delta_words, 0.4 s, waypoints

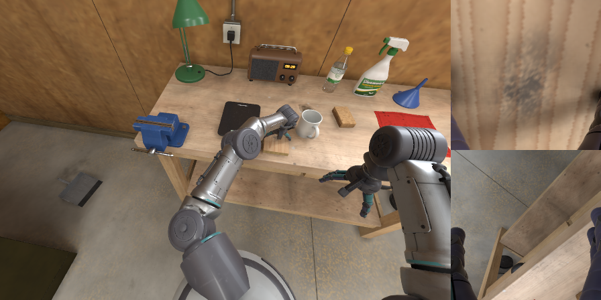R 255 390 160, 0 100 0, -57 0 82, 83, tips 0 -50 96, 8 49 97, -8 49 97. L 212 614 503, 5 96 26, 98 0 -18, 83, tips 0 55 93, 8 -54 94, -8 -55 94. Camera 1506, 0 81 58, 100 0 0

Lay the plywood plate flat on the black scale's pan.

R right 0 L up 14 near 1t500481507i500516505m500517506
